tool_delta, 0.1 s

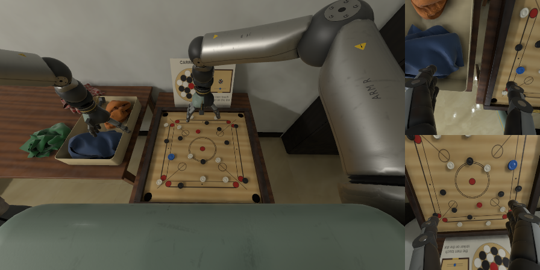R 4 504 434, 0 100 0, -100 0 0, 126, tips 0 -75 145, 23 74 147, 0 74 147, -23 74 147. L -431 530 365, 0 100 0, 100 0 0, 126, tips 0 76 145, 23 -74 147, 0 -74 147, -23 -74 147. Base. Head 0 57. Camera 747, 0 84 54, 100 0 0

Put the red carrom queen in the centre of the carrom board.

R500500515500500500500 L500500499500500500500 B500500500
